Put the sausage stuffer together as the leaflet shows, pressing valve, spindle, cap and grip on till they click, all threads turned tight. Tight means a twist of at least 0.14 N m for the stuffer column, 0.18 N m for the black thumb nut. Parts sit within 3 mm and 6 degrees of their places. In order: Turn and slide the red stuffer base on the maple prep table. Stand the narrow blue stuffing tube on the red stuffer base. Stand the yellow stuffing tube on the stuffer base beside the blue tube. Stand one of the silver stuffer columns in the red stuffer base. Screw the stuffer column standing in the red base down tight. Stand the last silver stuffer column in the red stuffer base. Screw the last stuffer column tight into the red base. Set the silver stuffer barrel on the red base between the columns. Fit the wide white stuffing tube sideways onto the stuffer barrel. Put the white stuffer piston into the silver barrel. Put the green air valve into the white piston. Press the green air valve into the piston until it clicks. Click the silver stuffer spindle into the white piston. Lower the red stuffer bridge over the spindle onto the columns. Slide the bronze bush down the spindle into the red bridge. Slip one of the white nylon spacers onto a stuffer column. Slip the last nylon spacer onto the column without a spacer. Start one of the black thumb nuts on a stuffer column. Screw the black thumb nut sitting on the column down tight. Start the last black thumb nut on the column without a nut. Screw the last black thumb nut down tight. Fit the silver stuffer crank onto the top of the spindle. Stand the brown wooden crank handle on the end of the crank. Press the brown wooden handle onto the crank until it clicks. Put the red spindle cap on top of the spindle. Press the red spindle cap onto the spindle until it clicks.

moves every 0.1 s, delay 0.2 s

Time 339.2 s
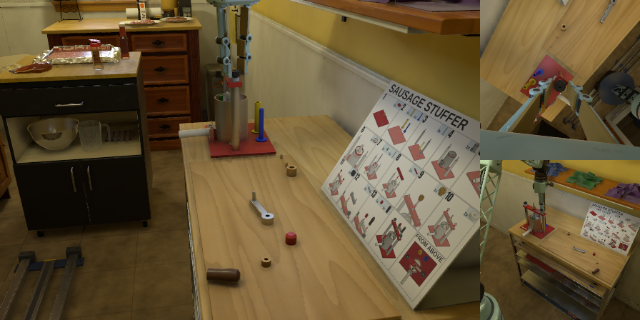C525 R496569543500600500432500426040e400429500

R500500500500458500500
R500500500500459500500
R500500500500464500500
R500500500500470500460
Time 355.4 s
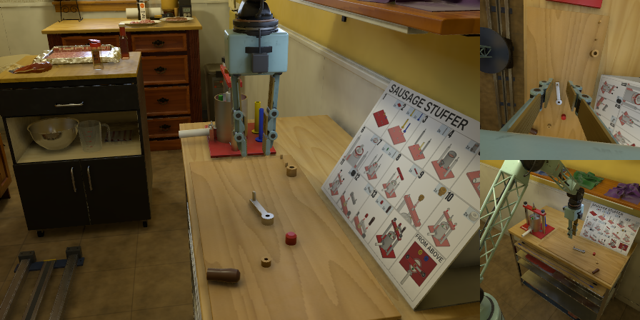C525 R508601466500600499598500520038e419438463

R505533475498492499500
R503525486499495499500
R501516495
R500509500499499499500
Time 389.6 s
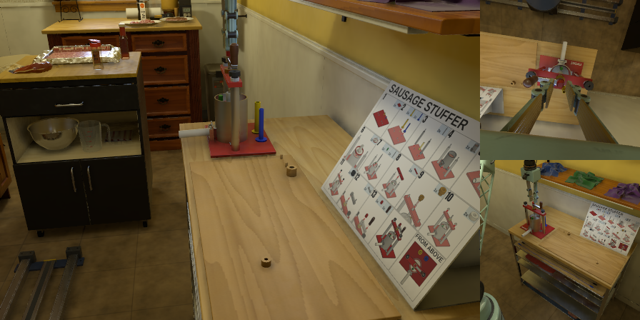C525 R492554567501600500484500599034e396430510

R500500500500500501466
hold
hold
hold
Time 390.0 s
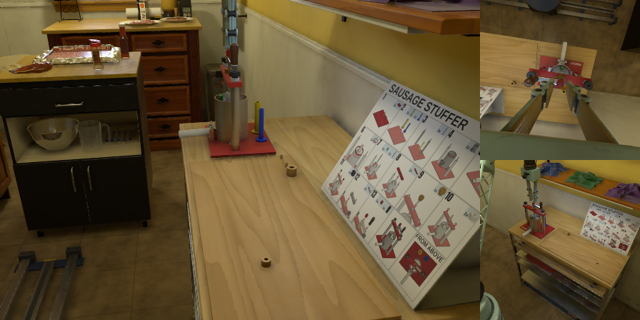C525 R492554567500600500484500599033e396431511

R500500500
hold
R500502500
R500505500
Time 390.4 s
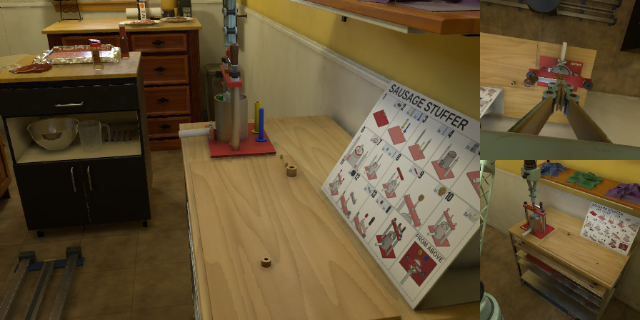C525 R492554567500600500484500599000e396431511

R500507500
R500506500
R500506500
R500508500
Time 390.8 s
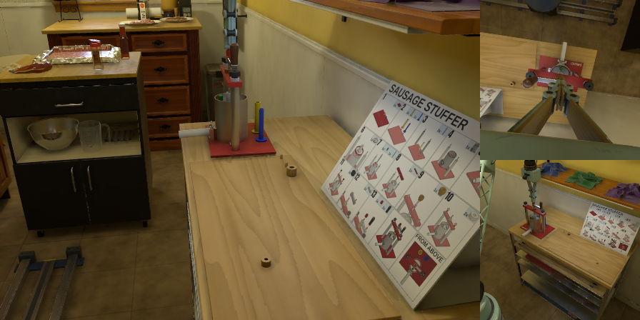C525 R492556567500600500484500599000e397431511

R500511500
R500513500
R500515500
R499517500
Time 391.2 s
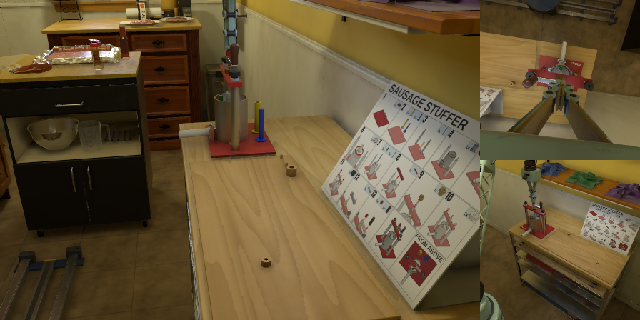C525 R492556567500600500484500599000e397431511

R499518500
hold
R500518500
hold
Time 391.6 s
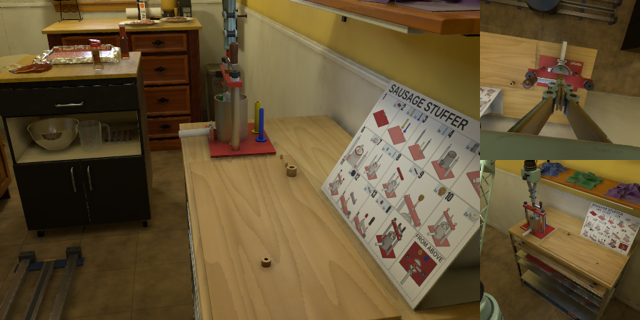C525 R492556567501600501484500599000e397431511

hold
R500513500
R500508500
R499502500
R499496500
R499490500
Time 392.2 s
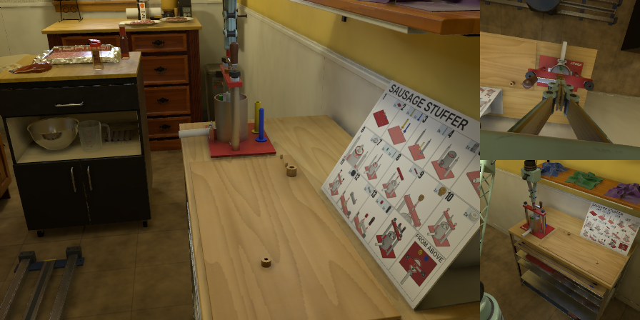C525 R492556567500600500484500599000e397431511

R499484499
R495480497
R488476493500500500540
R476474485500500500540
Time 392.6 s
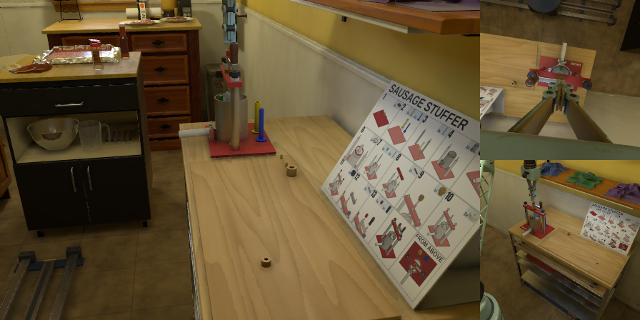C525 R491550567500600500484500599000e394429510

R467475479500500500540
R463477477500500500540
R465479479499500501540
R473485484499500501540
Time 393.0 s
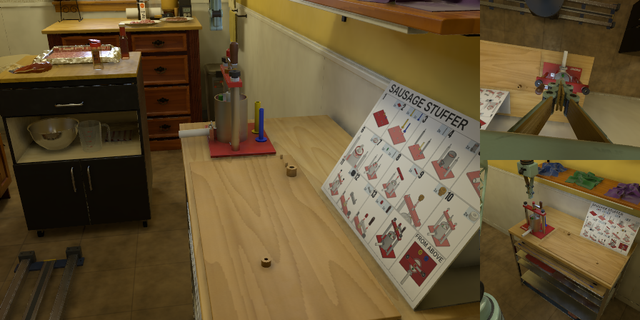C525 R477539558502600501484499599014e381418502

R484491490499500502540
R493497495
R498499498
hold
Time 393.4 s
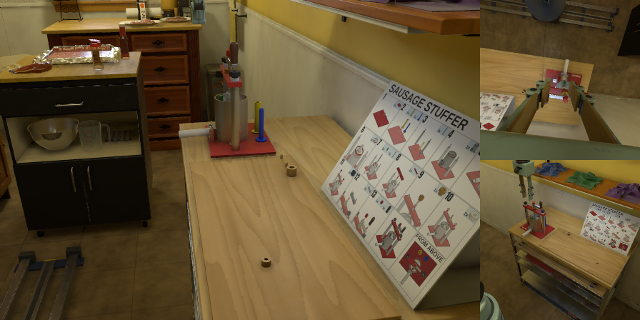C525 R471535554501600501484500599061e373413497

hold
R505501498501504500479
R511501496502510501500
R518501492505519502500
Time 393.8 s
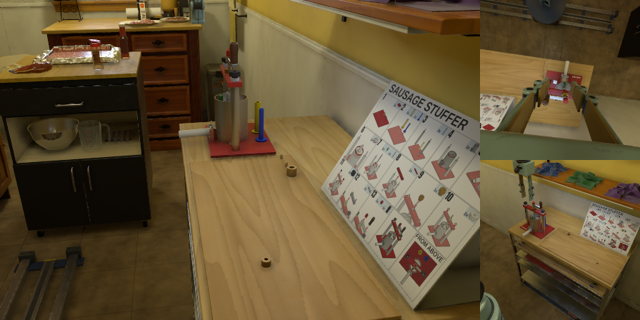C525 R471535554500600501486499599061e374413497

R523503490507528503500
R523505488509534504500
R523506490509537504500
R521509491509538506500
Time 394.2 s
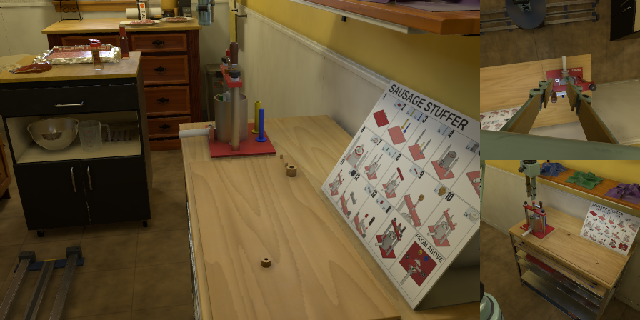C525 R480536550498600510524491597040e380415493

R519510492509537507500
R519513491508537508500
R517515492508537510500
R516519494508536511500
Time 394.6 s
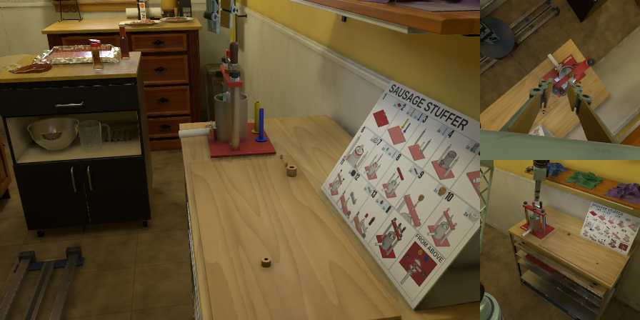C525 R488540546496597523573487567040e387418488

R516521496508534512500
R511521499506528510500
R507522502505521508500
R502517505503511504500
